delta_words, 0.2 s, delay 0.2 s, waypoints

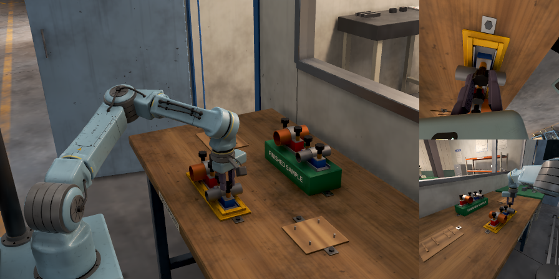R 6 686 1196, 0 100 0, -72 0 -69, 24. Base. Camera 774, -2 41 91, 100 6 0

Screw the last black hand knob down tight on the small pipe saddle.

R up 2 near 2 ccw 6 open 12 B500500500
